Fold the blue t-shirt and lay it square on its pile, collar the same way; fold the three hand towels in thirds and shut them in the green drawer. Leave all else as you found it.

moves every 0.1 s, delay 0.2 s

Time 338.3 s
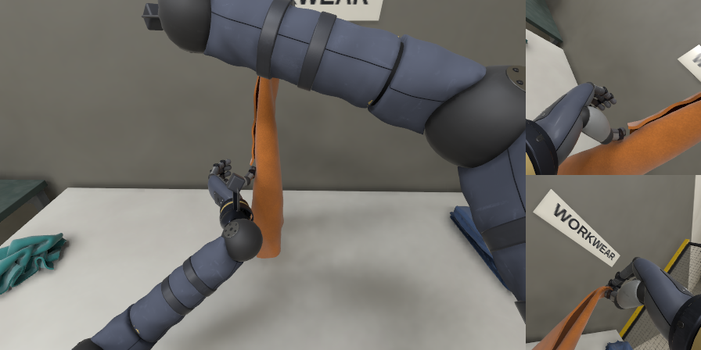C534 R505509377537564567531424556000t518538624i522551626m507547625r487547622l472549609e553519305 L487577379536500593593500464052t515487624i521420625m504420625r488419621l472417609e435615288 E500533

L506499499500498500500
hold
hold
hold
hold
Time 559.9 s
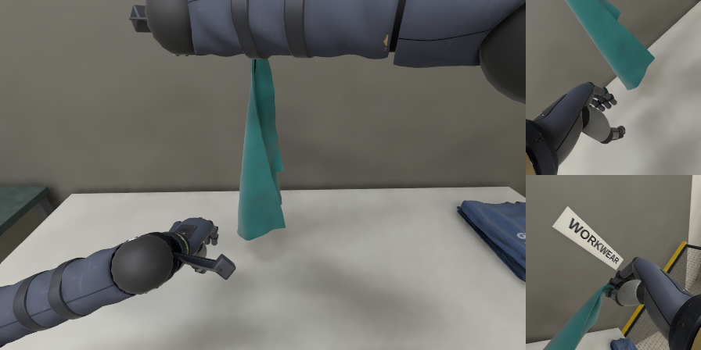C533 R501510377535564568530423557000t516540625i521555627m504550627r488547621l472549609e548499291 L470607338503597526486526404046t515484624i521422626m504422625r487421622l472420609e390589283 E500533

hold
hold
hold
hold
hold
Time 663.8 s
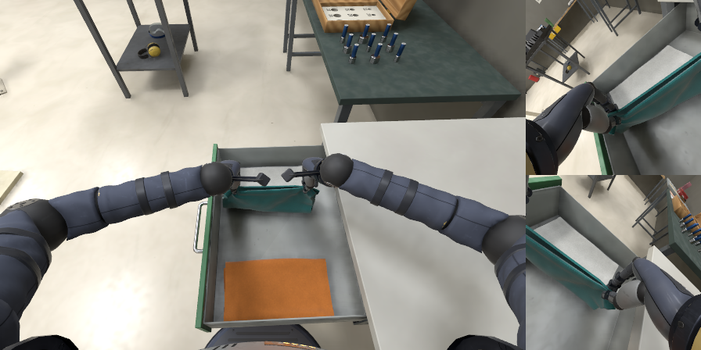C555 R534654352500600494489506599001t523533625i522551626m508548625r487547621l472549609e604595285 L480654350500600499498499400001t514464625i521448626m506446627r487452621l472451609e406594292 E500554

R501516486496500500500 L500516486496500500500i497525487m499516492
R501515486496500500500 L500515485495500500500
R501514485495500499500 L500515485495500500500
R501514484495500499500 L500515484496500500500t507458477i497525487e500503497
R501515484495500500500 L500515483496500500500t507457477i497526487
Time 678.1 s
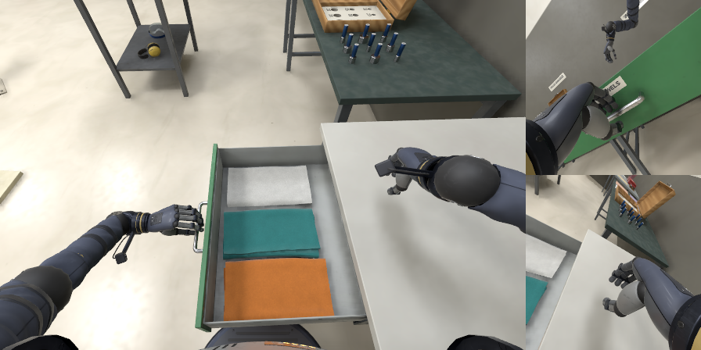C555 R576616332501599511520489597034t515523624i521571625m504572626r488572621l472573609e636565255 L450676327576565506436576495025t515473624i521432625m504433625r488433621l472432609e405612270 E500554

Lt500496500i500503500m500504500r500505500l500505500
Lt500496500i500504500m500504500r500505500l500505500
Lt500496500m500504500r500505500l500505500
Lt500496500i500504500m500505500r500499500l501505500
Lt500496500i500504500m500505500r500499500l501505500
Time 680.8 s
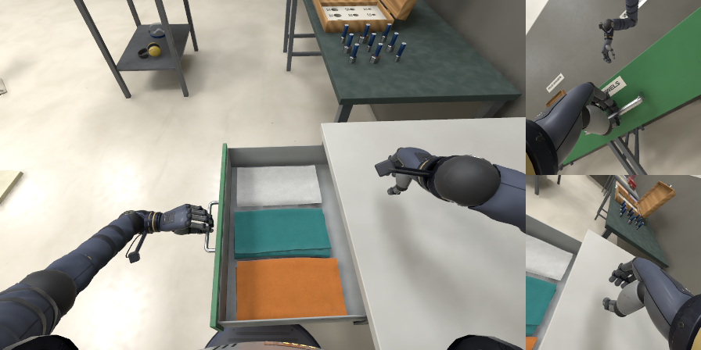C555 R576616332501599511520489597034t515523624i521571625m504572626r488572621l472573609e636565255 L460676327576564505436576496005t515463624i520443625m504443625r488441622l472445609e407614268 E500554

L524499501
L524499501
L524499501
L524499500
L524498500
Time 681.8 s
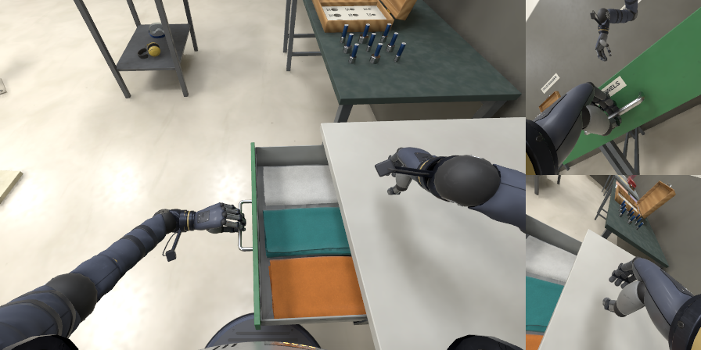C555 R576616332501599511520489597034t515523624i521571625m504572626r488572621l472573609e636565255 L484676328576564505436576496005t515464624i520443624m504443625r488442622l472445609e415618268 E500554

L524498500
L524498500
L524498501
L524498501
L524498500
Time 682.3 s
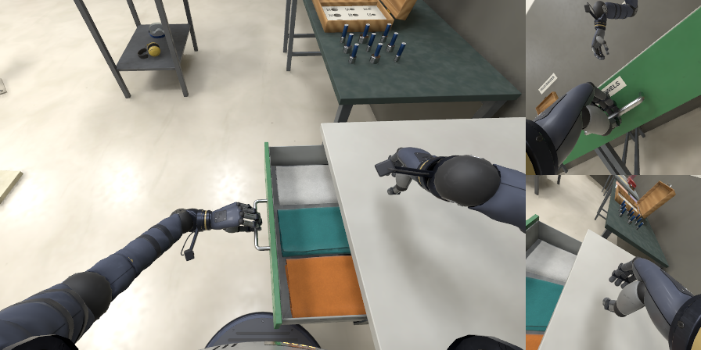C555 R576616332501599511520489597034t515523624i521571625m504572626r488572621l472573609e636565255 L496676329576564505436576496005t515464624i520444624m504443625r488442622l472445609e421620269 E500554

L524498500
L524498501
L524498500
L524497500
L524497500500500499500
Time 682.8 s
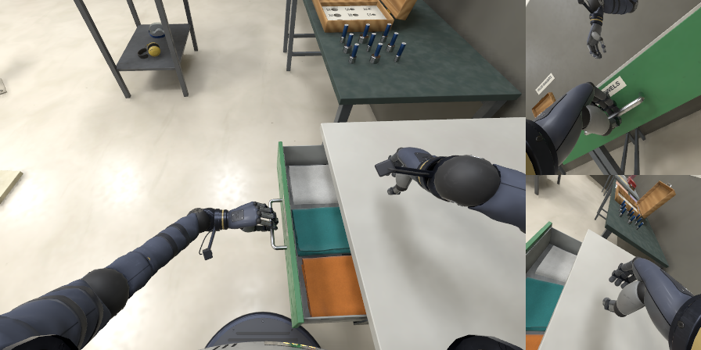C555 R576616332501599511520489597034t515523624i521571625m504572626r488572621l472573609e636565254 L509676329576564505436577496005t515464624i520444624m504443625r488442622l472445609e428621271 E500554

L524498500
L524498500
L524497500
L524497500
L524497501
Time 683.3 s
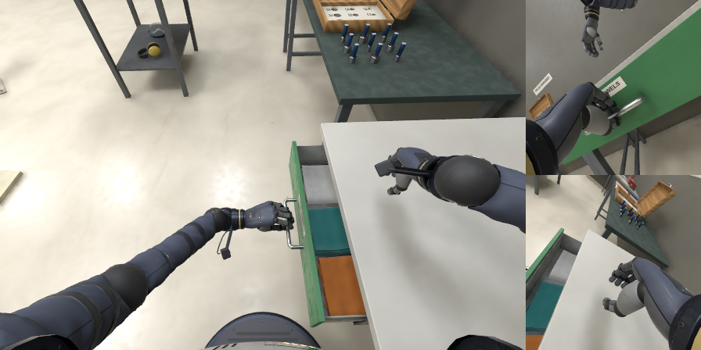C555 R576616332501599511520489597034t515523624i521571625m504572626r488572621l472573609e636565254 L521676330577564505436577495005t515464624i520444624m504444625r488442622l472445609e436621273 E500554

L524497500
L524497500
L522497500
L517497500
L510497500
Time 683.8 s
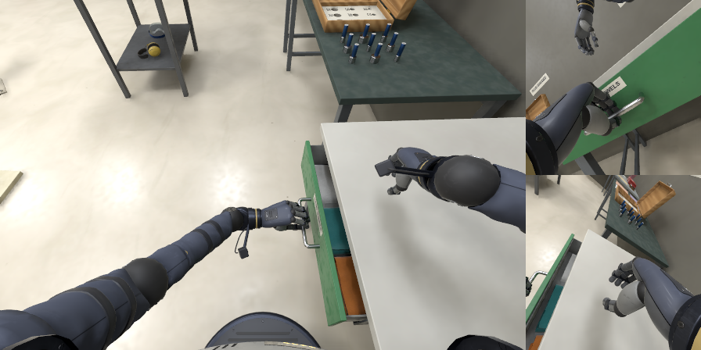C555 R576616332501599511520489597034t515523624i521571625m504572626r488572621l472573609e636565254 L533676330577564505436577495005t515464624i520444624m504444625r488442621l472445609e446620276 E500554

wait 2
L501497499
hold
L502497499
L504497499
L505497500
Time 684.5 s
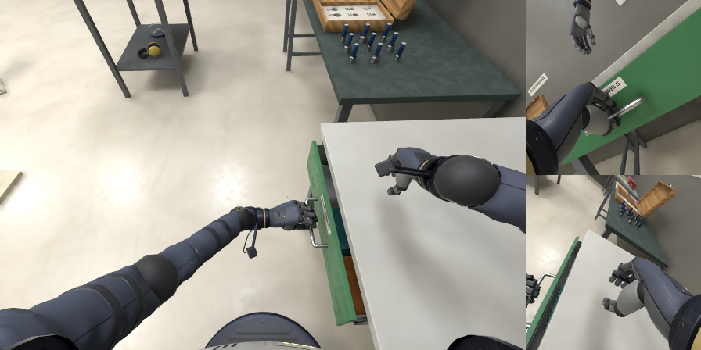C555 R576616332501599511520489597034t515523624i521571625m504572626r488572621l472573609e636565254 L538676330577564505436577496005t515464624i520444624m504444625r488442621l472445609e450619277 E500554

L506497500
L506497499
L506497499e501497504
L506497500
L505497500
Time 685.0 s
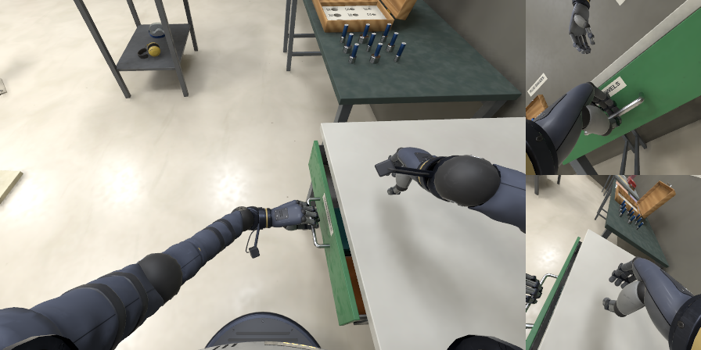C555 R576616332501599511520489597034t515523624i521571625m504572626r488572621l472573609e636565254 L539676330577564505436577496005t515464624i520444624m504444625r488442621l472445609e451619277 E500554

L506497499
L506497499
L506497500e501497504
L506497500e501496505
L505497500e502497504
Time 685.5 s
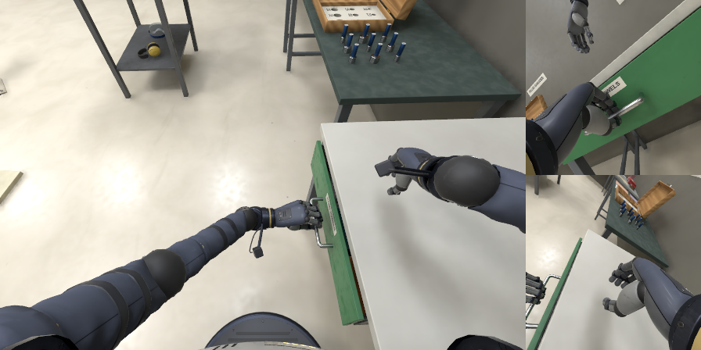C555 R576617332501599511520489597034t515523624i521571625m504572626r488572621l472573609e636565254 L542676331577564505436577495005t515464624i520444624m504444625r488442621l472445609e453618279 E500554

L505497499e502498502
L506497499e502498502
L507497500e503497503
L506497500e504497503
L506497499e503497502
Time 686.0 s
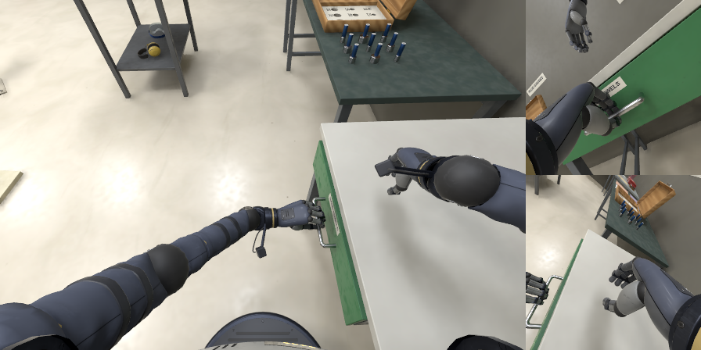C555 R576616332501599511520489597034t515523624i521571625m504572626r488572621l472573609e636565254 L544676331577564505436577495005t515464624i520444624m504444625r488442621l472445609e454616281 E500554

L506497499e503497502
L507497500e505497502
L508496500t503475489i500507497m500505498e506497502
L509496500m500504498e506496502
L509495500500500499500m500502499r500502499e506497503
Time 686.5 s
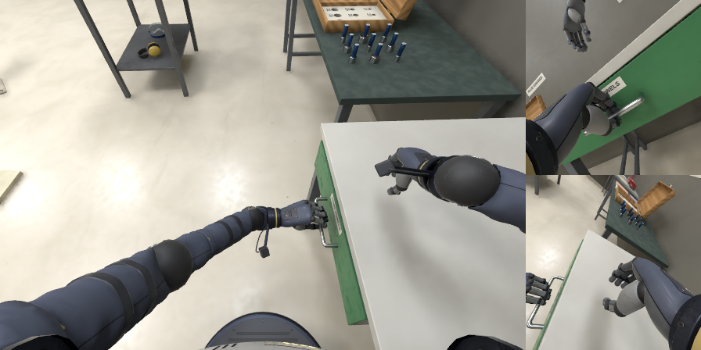C555 R576616332502599511520489597034t515523624i521571625m504572626r488572621l472573609e636565254 L546676331576564505436577495003t515464624i520446624m504446624r488443621l472445609e457615283 E500554

L509494500t503476490i500503499l500501500e505497502
L499499499500500500500e499500499
Lm500502499e497501499
Lt503478491l501502499
Lt503479491l502503499
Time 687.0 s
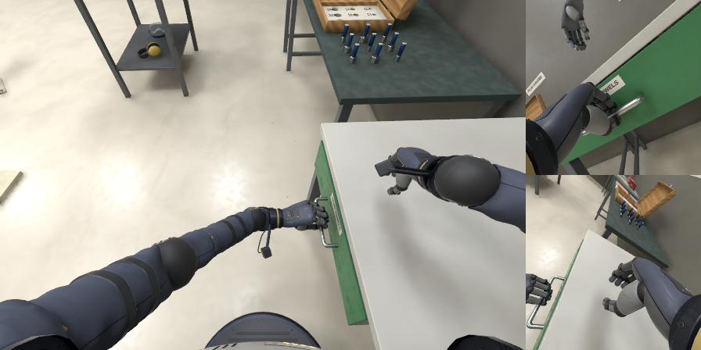C555 R576616332502599511520489597034t515523624i521571625m504572626r488572621l472573609e636565254 L547677331576565506436576495000t515462623i521448623m504448623r488445620l472444610e458614283 E500554

hold
hold
Lt501489496i500502499m500501499r500501500l501502499
L500496500t500499500i500500501m500499500r500500501l499500500
L499496500500500500500t500501500i500498500m500498500r500498500l500498500
L498497500t500501499i500497500m500497500r500497500l500497500
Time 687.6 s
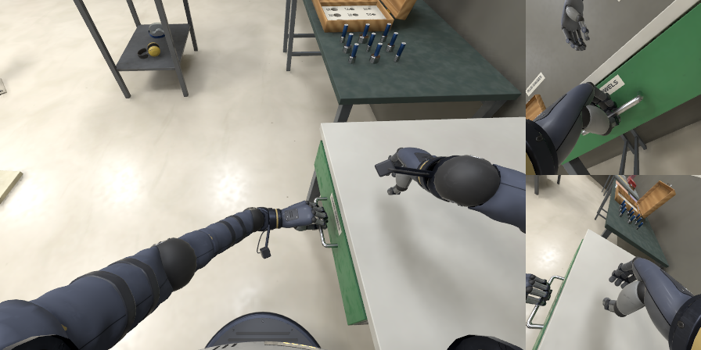C555 R576616332501599511520489597034t515523624i521571625m504572626r488572621l472573609e636565254 L546677331576565506436576495000t515461623i521448623m504448623r488444621l472444609e458614283 E500554

Lt500501499i500495500m500496500r500495500l500495500
Lt500505499i500490501m500490501r500491500l500490500
L499500500t501513500i500485502m500485502r500490500l500488500
Lt501514500i500487502m500486502r500489500l501489500
Lt500509501i500491501m500491501r500492501l501491500
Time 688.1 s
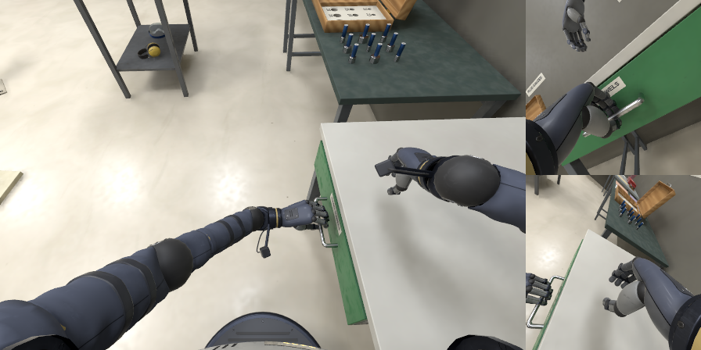C555 R576616332501599511520489597034t515523624i521571625m504572626r488572621l472573609e636565255 L546676331576564506436576495011t514468624i521442623m504442623r488439621l472438609e456615283 E500554

Lt500502500
L496499500t500499501
L490494500t500498500m500499500e479502501
L483489499e466503501
L477484499
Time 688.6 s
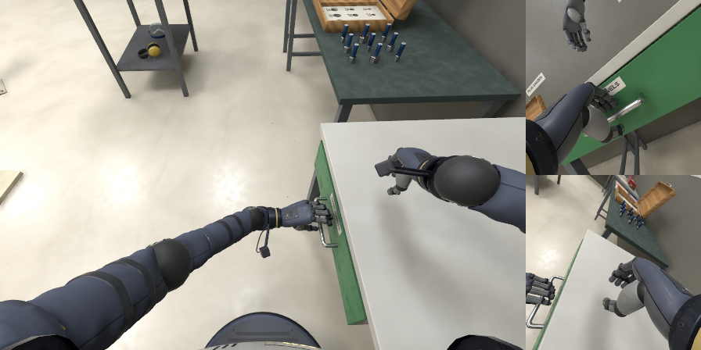C555 R576616332501599511520489597034t515523624i521571625m504572626r488572621l472573609e636565255 L546676331576565506436576495037t515480624i521428625m504428625r488427622l473425609e455615283 E500554

L475480498500498500500
L476478498499495502500
L477476498499492504500
L477475498499491505500
L478474497499492505500
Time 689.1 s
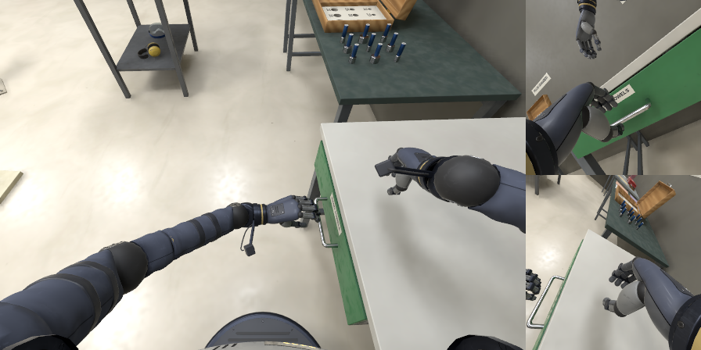C555 R576616332501599511520489597034t515523624i521571625m504572626r488572621l472573609e636565255 L533666330574567509434574491036t515479624i521428625m504427625r488427622l473425609e426615281 E500554

L479474497499491505500
L479474498498490505500
L479475499498490505500
L478475500498490505500
L478475499497490505500
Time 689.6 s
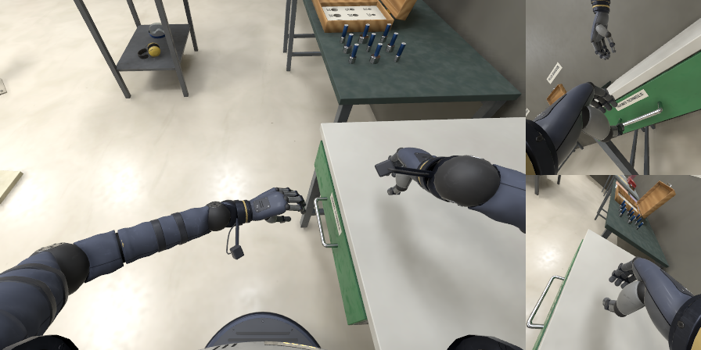C555 R576616332501599511520489597034t515523624i521571625m504572626r488572621l472573609e636565255 L521654330565574519429567478036t515479624i521428625m504427625r488427622l473425609e409609279 E500554

L479475500497489505500
L480475501497489505500
L479475501497490505500
L479475502497490506500
L479475502497489506500
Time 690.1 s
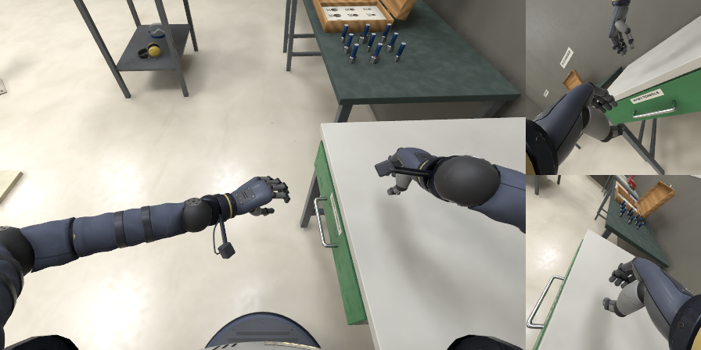C555 R576616332501599511520489597034t515523624i521571625m504572626r488572621l472573609e636565255 L508639330551582528430558459036t515479624i521428625m504427625r488427622l473425609e392592282 E500554

L480474502497489506500
L482477502497491505500
L487483502498493504500
L492490502499496502500
L496496501499498501500
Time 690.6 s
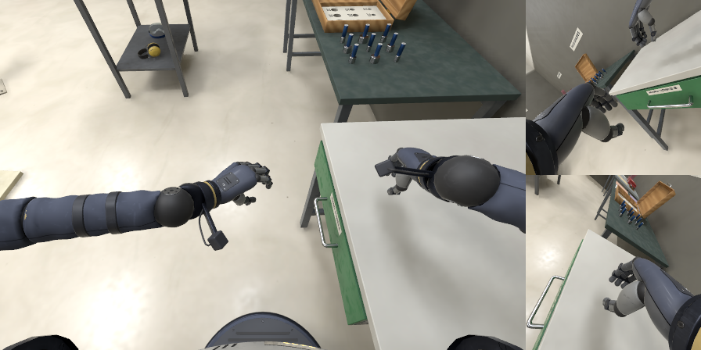C555 R576616332501599511520489597034t515523624i521571625m504572626r488572621l472573609e636565255 L497627331538587531434549444036t515479624i521428625m504427625r488427622l473425609e386581284 E500554

hold
L500500500
hold
hold
hold
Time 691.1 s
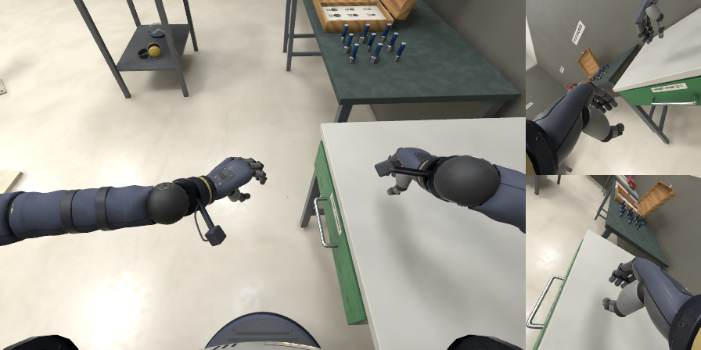C555 R576616332501599511520489597034t515523624i521571625m504572626r488572621l472573609e636565255 L495624332534588532435547440036t515479624i521428625m504427625r488427622l473425609e385578284 E500554

hold
hold
hold
hold
hold
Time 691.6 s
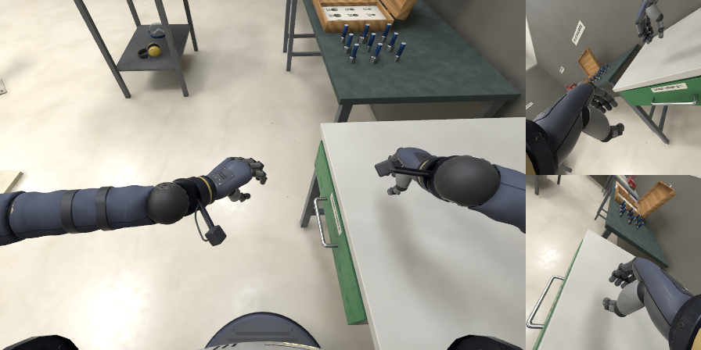C555 R576616332501599511520489597034t515523624i521571625m504572626r488572621l472573609e636565255 L495624332534588532435547440036t515479624i521428625m504427625r488427622l473425609e385578284 E500554

done
